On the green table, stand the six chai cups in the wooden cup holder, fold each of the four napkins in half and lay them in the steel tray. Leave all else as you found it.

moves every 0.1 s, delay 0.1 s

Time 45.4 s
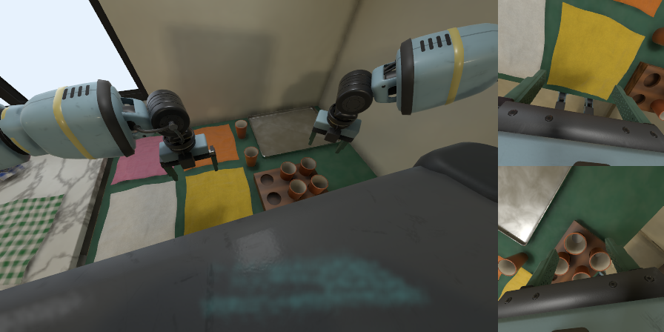C554 R562603347508598516590500457079e615509301 L458606320500600499596500530110e395537280

R517465499496493501500
R514471499497494500500
R510479499497496500500
R507486500498498500500
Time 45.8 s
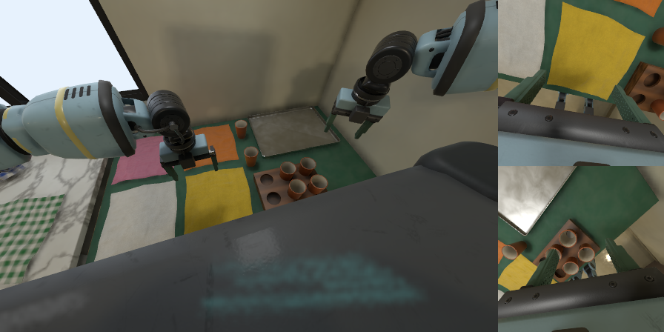C554 R571586346503599511595500468079e624510291 L458606321500600499596500530110e395537280

R503493500499499500500
R501498500
hold
hold
hold
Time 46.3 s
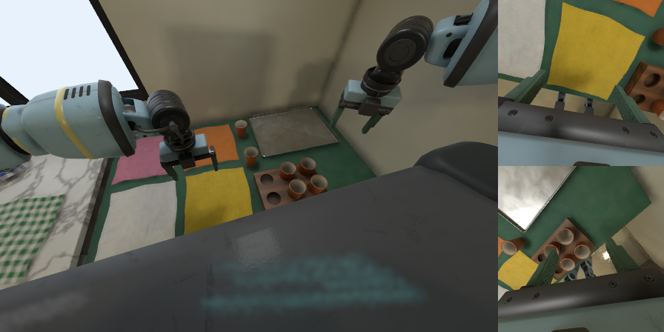C554 R573582346503600509595500470079e625510289 L458606321500600499596501530110e395537280

B500504500
B500512500
B500521500
B500527500
B500529500
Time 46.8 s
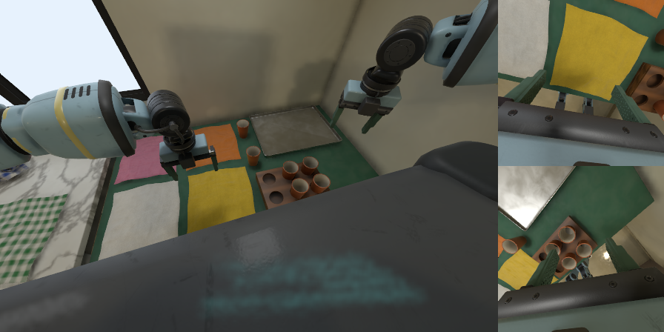C554 R572582346503600509595500470079e624510289 L457606321499600499596501530110e394537280

B500528500
B500525500
B500519500
B500510500
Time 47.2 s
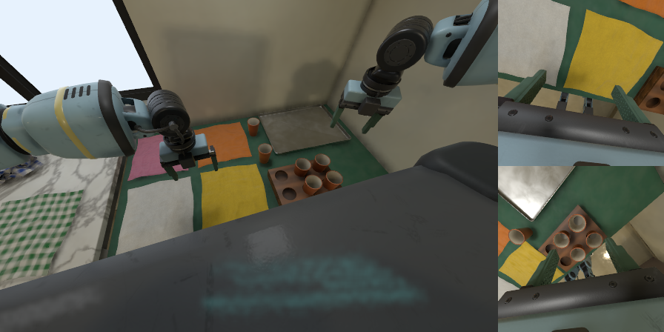C554 R573582346503600509595500470079e625510289 L458606321500600499596500530110e395537280

hold
hold
hold
hold
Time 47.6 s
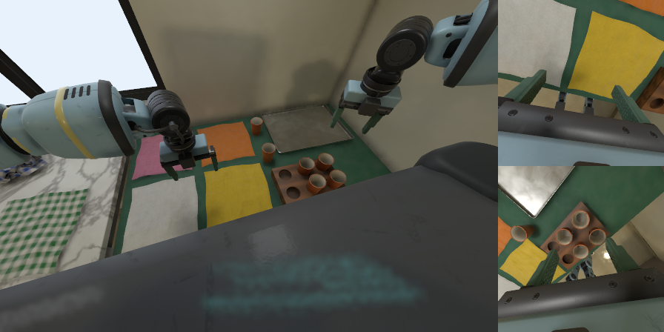C554 R573582346503600509595500470079e625510289 L458606321500600499596500530110e395537280

hold
hold
hold
hold
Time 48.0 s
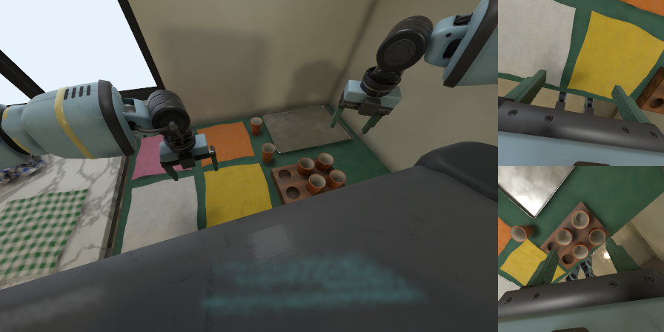C554 R573582346503600509595500470079e625510289 L458606321500600499596500530110e395537280

hold
R502500500
R506500501
R510501502
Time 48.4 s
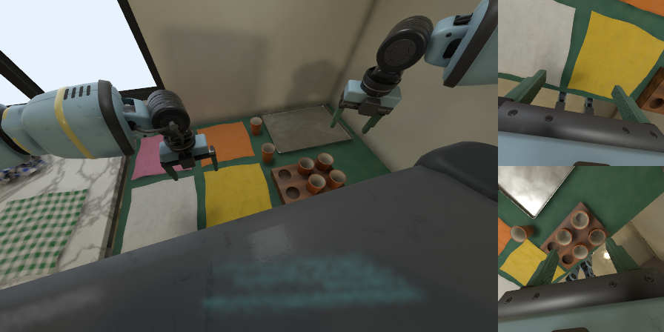C554 R573582346503600509595500470079e625510289 L458606321500600499596500530110e395537280

R514502503501500500500e507506493
R517502503e509508491
R519503502501499501500e510509489
R522505502e511511488
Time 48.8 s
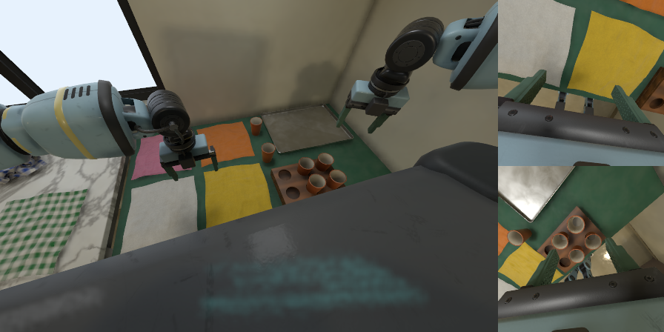C554 R579583347503599510595500470079e628513286 L458606321500600499596501530110e395537280

R524508502500499501500e512518489
R523511501500498501500e512521489
R522514501500497502500e512523488
R520516500499496502500e511526489
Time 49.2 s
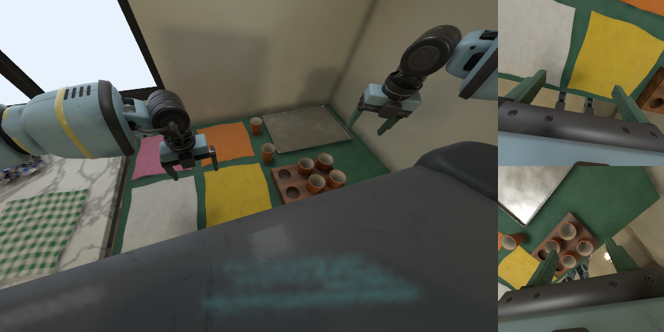C554 R588586348501599510596502472079e634521281 L458606321500600499596500530110e395537280

R518520500499496503500e508529491
R513523500498495504500e506533494
R507526502498493504500e504537497
R501528503498492504500e501539500
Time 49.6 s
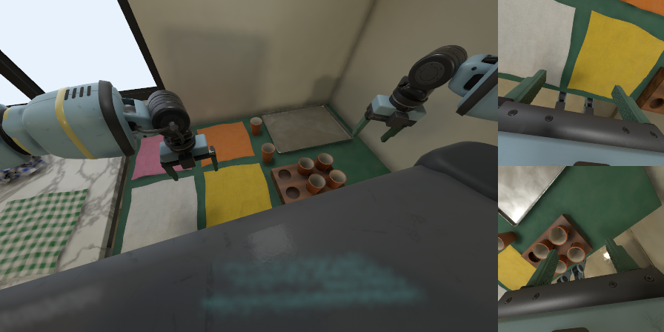C554 R596594348495600509597507478079e638533277 L458606321500600499596501530110e395537280

R494531503498492505500e497542504
R485531506498490506500e492541510
R477527509498488506500e487538515
R469529510497486506500e482539520
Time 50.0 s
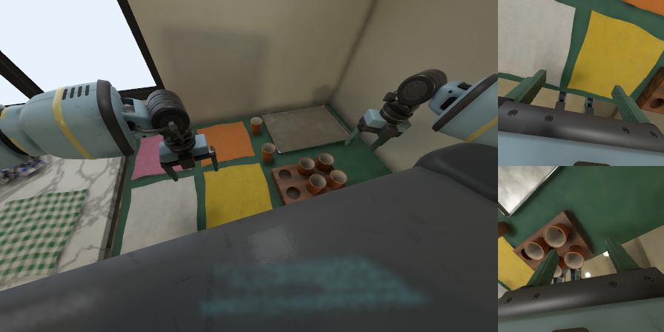C554 R594607349487599504599514491079e637550279 L458606321500600499596501530110e395537280

R463528511498484505500e479536523
R458521513499483504500e475530526
R453516512500482503500e472525529
R450511513501481502500e469519530
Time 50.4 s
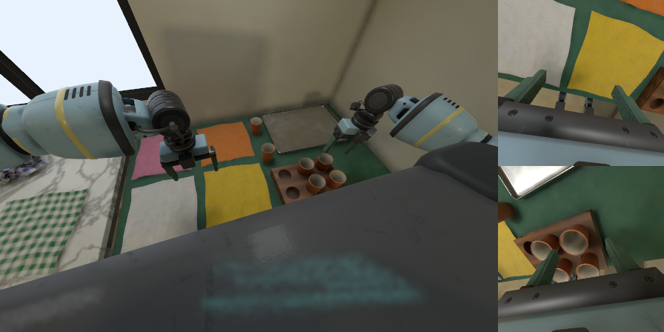C554 R580618354479598498597521510079e627566289 L458606321500600499596501530110e395537280

R449509513501480501500e466515531
R449502513502479499500e464509532
R451500512502479498500e464504530
R453495511503480498500e465500528
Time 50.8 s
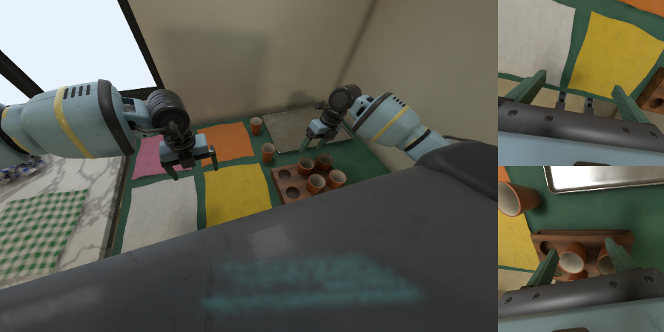C554 R556622360480598492588522542079e613573303 L458606321500600499596501530110e395537280

R457492511504481497500e466496526
R460491509504482496500e467493523
R464489509505484495500e469490520
R468488508505485495500e472489518
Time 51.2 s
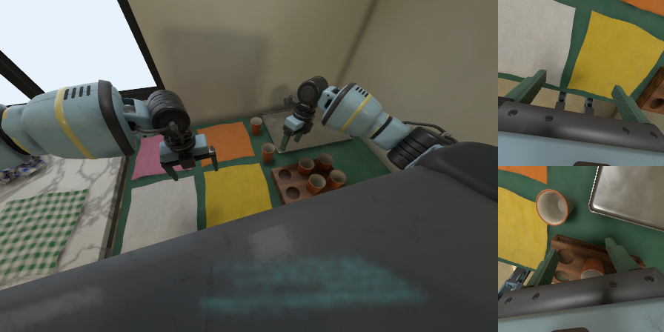C554 R537619365487599491573516567079e598571314 L458606321500600499596501530110e395537280

R473489507504487495500e475490515
R477488506504489496500e478490512
R481488505504490496500e482489510
R485492504503492496500e485491508
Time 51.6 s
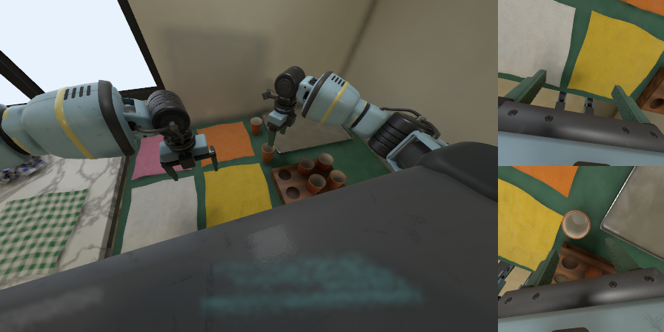C554 R524614368495600496559506581079e587567321 L458606321500600499596501530110e395537280

R489494503502495497500
R493494503502497499500
R497498501501498500500
hold
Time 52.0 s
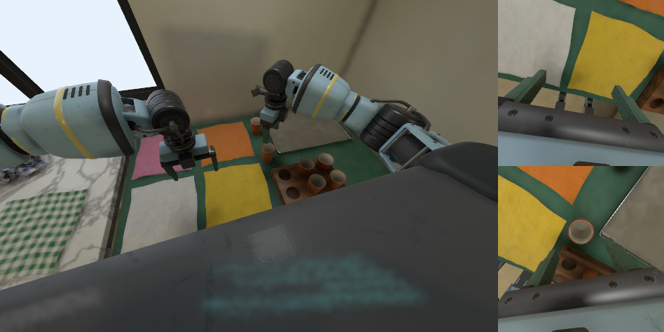C554 R519611369500600500551500586079e581564323 L458606321500600499596501530110e395537280

R500500500
hold
hold
R500507500
R500514500
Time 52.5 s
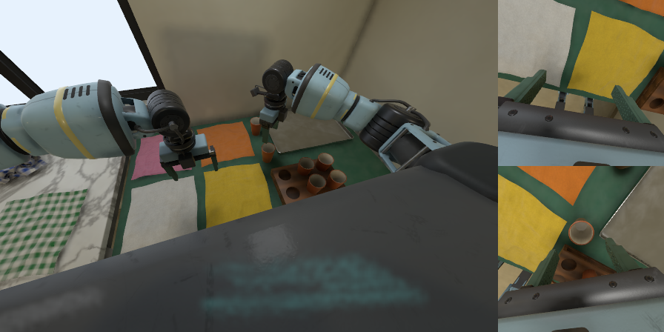C554 R519611369500600500551500586079e581564324 L458606321500600499596501530110e395537280

R501520500
R501523500
R500525499
R500524499
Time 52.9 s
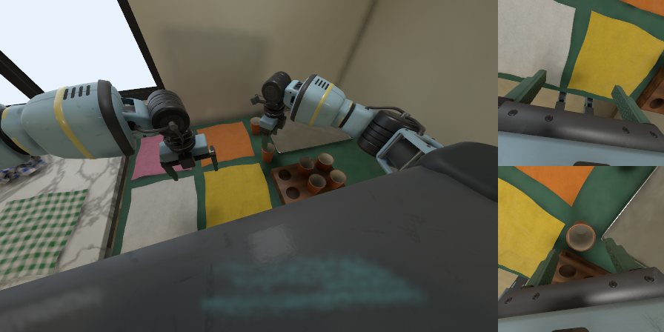C554 R519620369500600500551500586079e581567322 L458606321500600499596501530110e395537280

R500524500
R500524500
R500524500500500499500
R500523500
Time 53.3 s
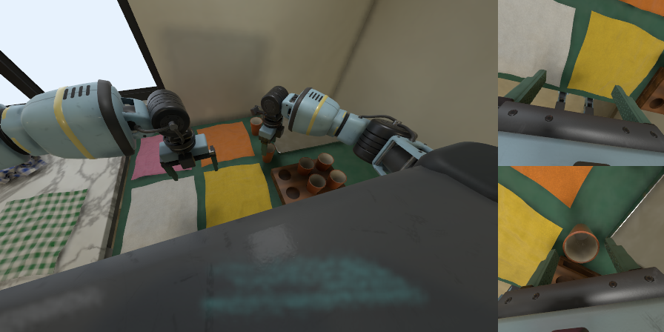C554 R519630369500600500551500586079e580572321 L458606321500600499596501530110e395537280

R500520500
R501515500
R500508500
hold
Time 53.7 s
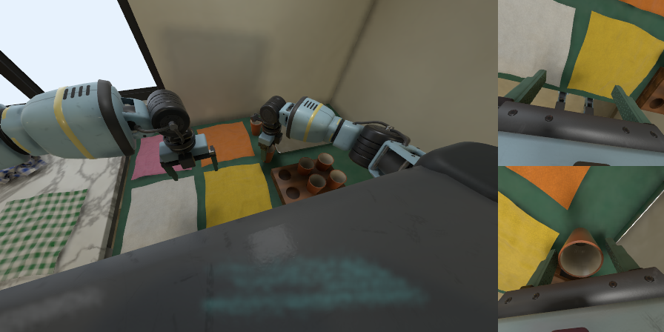C554 R520638369501600500551500586079e578575320 L458606321500600499596501530110e395537280

hold
hold
R500500500500500500497
hold
R500500500500500500497
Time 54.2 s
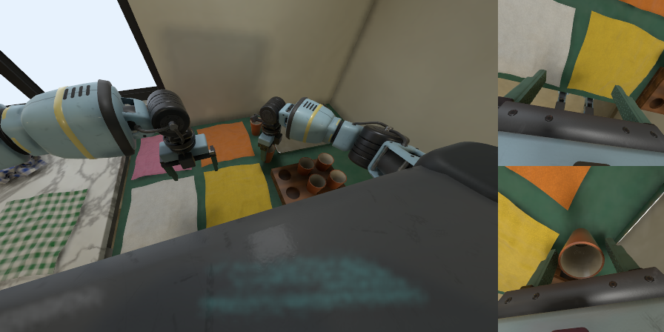C554 R519638369501600500551500586075e578575320 L458606321500600499596501530110e395537280

hold
R500500500500500500497
hold
R500500500500500500497
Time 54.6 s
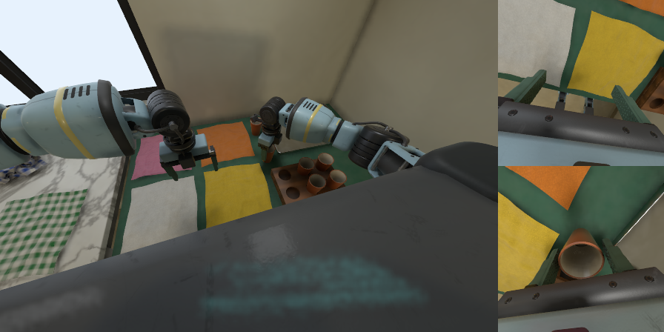C554 R519638369501600500551500586069e578575320 L458606321500600499596501530110e395537280

hold
R500500500500500500497
hold
R500500500500500500497
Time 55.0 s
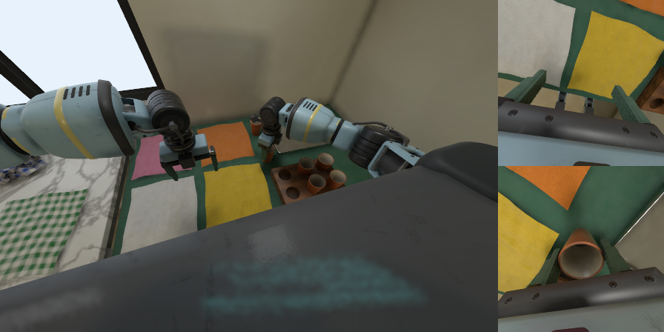C554 R519638369501600500551500586063e578575320 L458606321500600499596501530110e395537280

hold
R500500500500500500497
hold
R500500500500500500497
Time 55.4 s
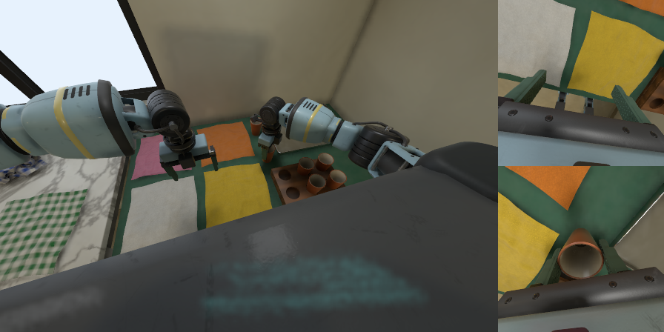C554 R519638369501600500551500586059e578575320 L458606321500600499596501530110e395537280

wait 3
R500493500e503494502
R500485500e504491503
R500476501e505489503
R501470500500500501500e505488503
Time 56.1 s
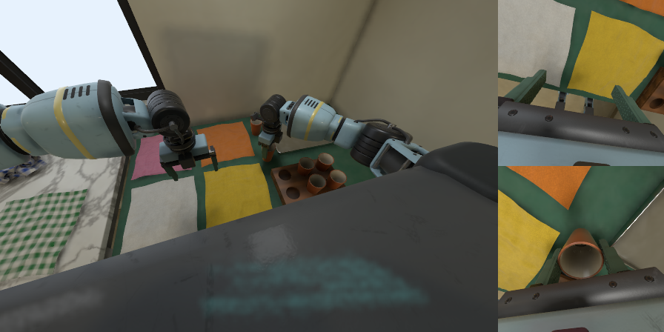C554 R519635369501600500551500586059e579573320 L458606320500600499596501530110e395537280

R501468498500499501500
R502470495500497500500
R506480486499494500500
R510488478499490500500
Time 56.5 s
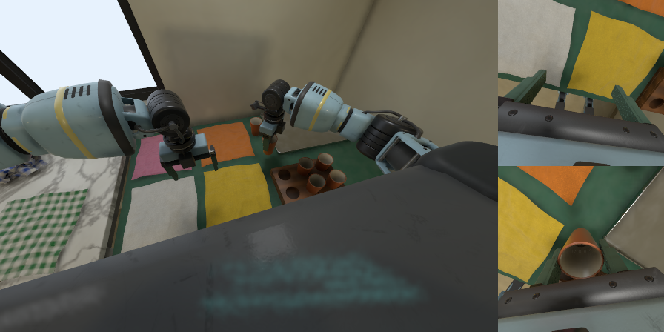C554 R520623368500600500549500587059e582569322 L458606321500600499596501530110e395537280

R513494470500486500500
R514497465500484500500
R515499463500483500500
R515500464499483500500
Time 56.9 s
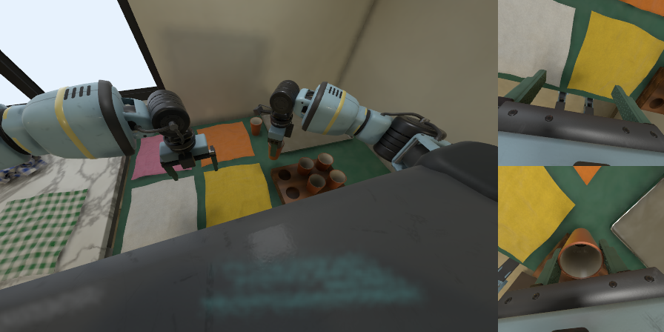C554 R525619357500600500532500595059e592568318 L458606321500600499596500530110e395537280

R516500464499483500500
R515499465499483500500e525494488
R515499464500483500500
R514499465500483500500
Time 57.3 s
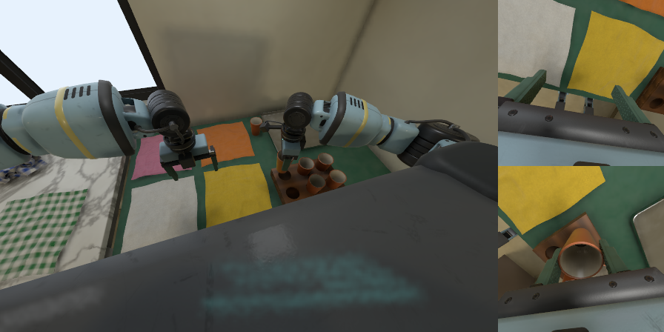C554 R532619341500600500506500600059e604567312 L458606321500600499596500530110e395537280

R514500466499484500500
R514501468499485500500
R511505474499488500500
R507509483500492500500
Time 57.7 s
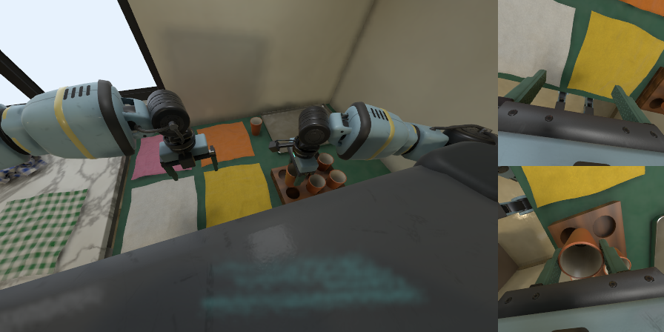C554 R537619328500600500485500599059e613565306 L458606321500600499596500530110e395537280

R503512492
R501512498
R500508500499500500500
hold
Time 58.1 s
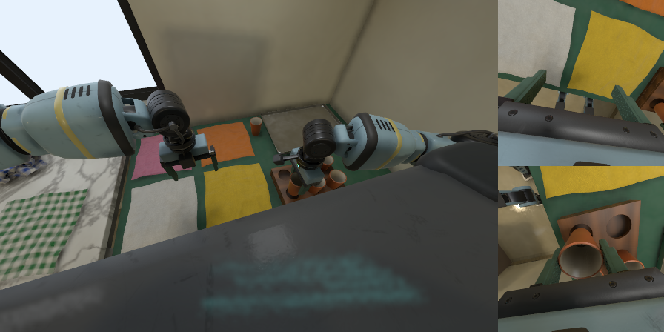C554 R540624321500600500475500597059e615566304 L458606321500600499596501530110e395537280

hold
R500505500
R500510500
R501512500
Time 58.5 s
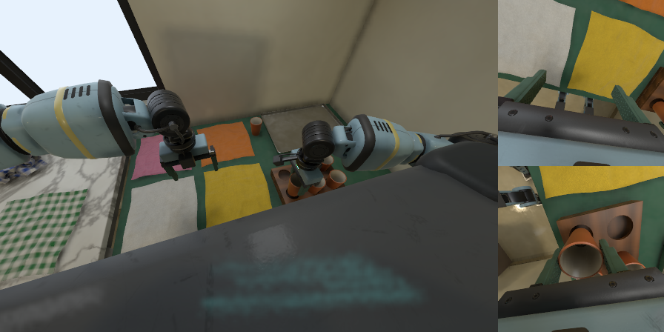C554 R540625321499600500475500597059e615567304 L458606321500600499596501530110e395537280

R501513501501500499500
R500513501
R500513500
R500512499
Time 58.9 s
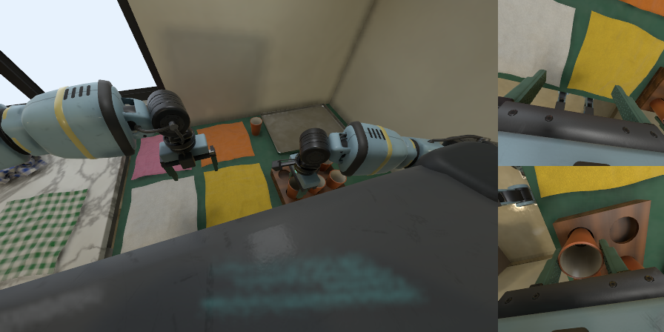C554 R540631322500600500475500597059e614569303 L458606321500600499596501530110e395537280

R500510500
R500506501
hold
hold
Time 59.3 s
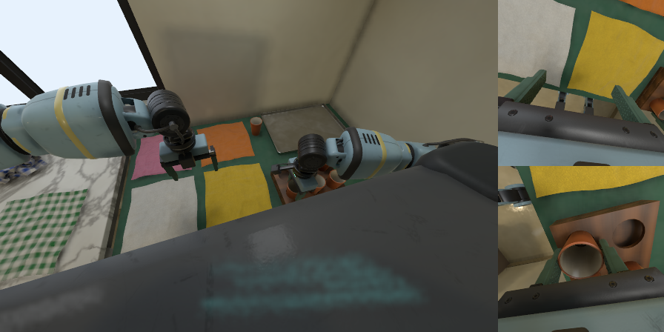C554 R540635322500600500475500597059e614571303 L458606321500600499596501530110e395537280

R500500500500500500519
hold
hold
hold
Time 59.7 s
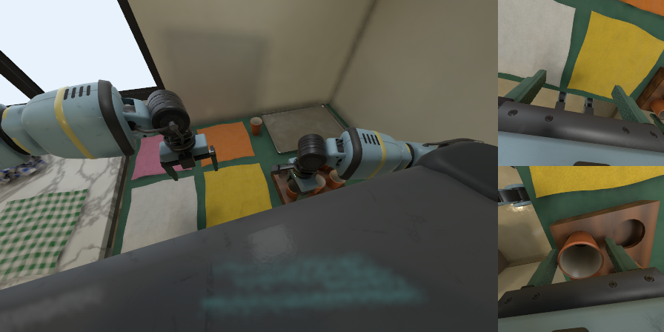C554 R540635322500600500475500597077e614571303 L458606321500600499596501530110e395537280

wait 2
R500493500500500500506
R500485500
R500475500
R500469500
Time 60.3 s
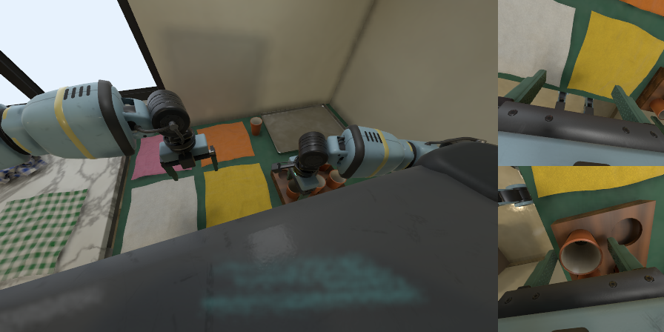C554 R540632322500600500475500597084e614569303 L458606321500600499596501530110e395537280

R499469503500501500500e501485505
R497473508500504501500e499487506
R492482519500508502500
R488492529500512503500
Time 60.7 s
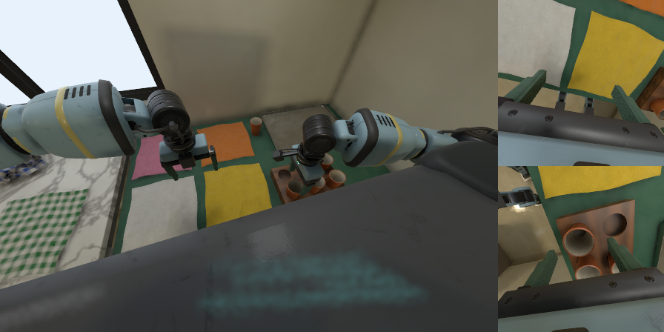C554 R539619324500600501477499597084e615564305 L458606321500600500596500530110e395537280

R484497537500515504500
R483500540501517505500
R483501541501517505500
R484501541501517504500
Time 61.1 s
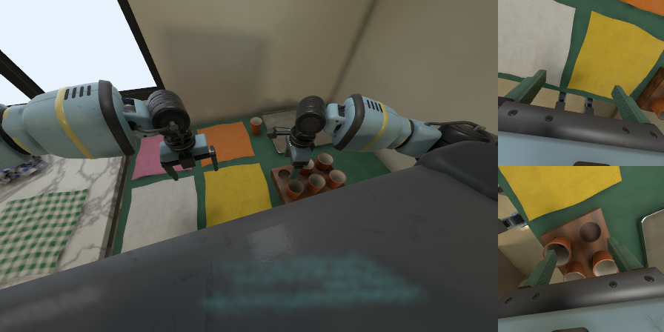C554 R533617338494600501498499600084e609566310 L458606321500600499596501530110e395537280

R483501541501517504500
R483501541501517504500
R483500541502517504500
R483500540502517505500
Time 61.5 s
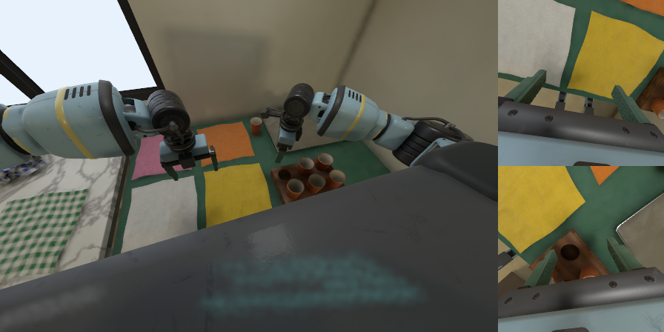C554 R526618356489599504524499597084e599568315 L458606321500600499596501530110e395537280

R485501537501515504500e478499511
R487501533501513503500
R490500524501510503500
R494500516501507502500
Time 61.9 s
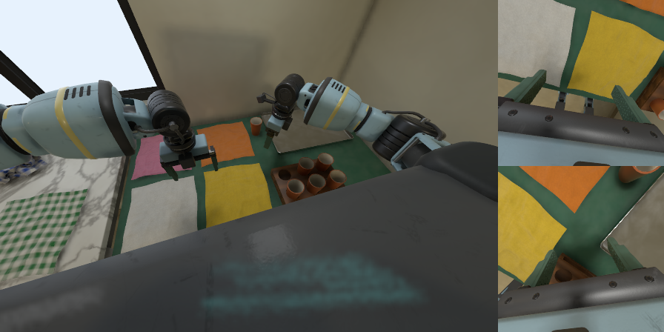C554 R520618371484598508545500589084e589568320 L458606321500600499596501530110e395537280

R498500508
R499500502
hold
hold
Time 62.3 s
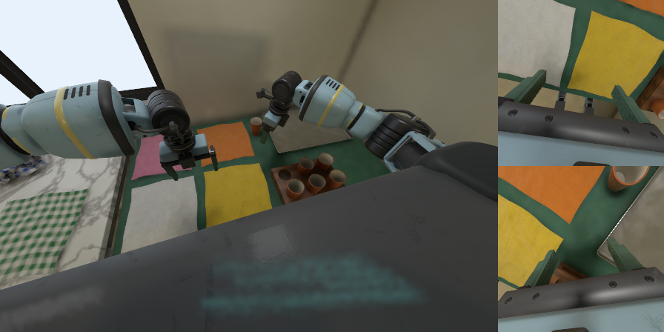C554 R518618376483598510551500586084e586568321 L458606321500600499596501530110e395537280

B501500500
B508500500
B522500500
B538500500
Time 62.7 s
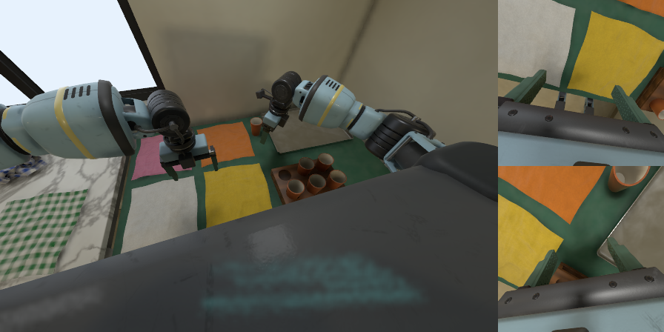C554 R518617376483598510550500586084e586568322 L458606321500600500596501530110e395537281

B550500500
B556500500
B557500499
B552500499
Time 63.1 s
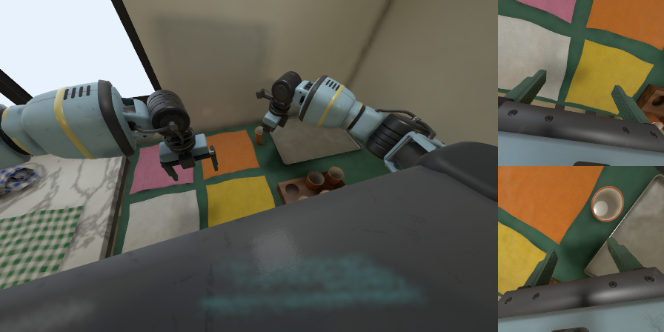C554 R518618375483598510550500586084e586568320 L458606321500600499596501530110e395537279

B542500500
B529500500
B514500500
hold
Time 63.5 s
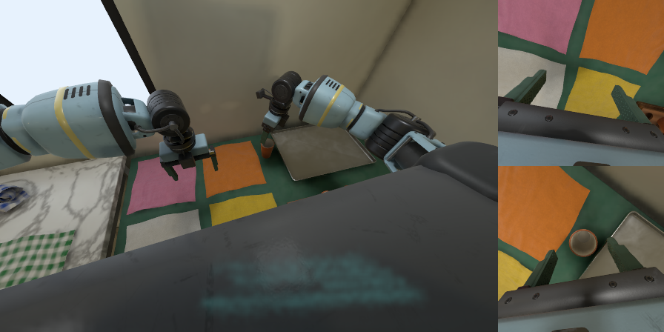C554 R518618375483598509550500586084e586568319 L458606320500600499596501530110e395537279

hold
hold
hold
hold
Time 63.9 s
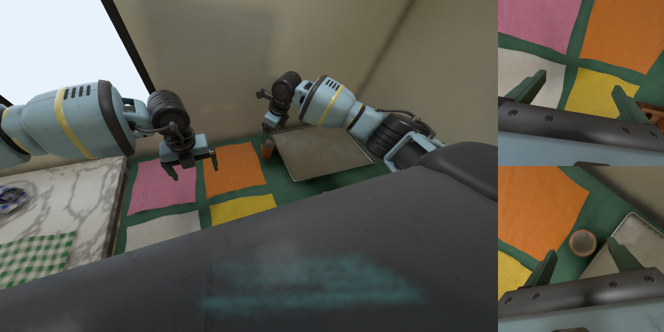C554 R518617376483598510550500586084e586568321 L458606321500600500596501530110e395537281

hold
hold
hold
hold
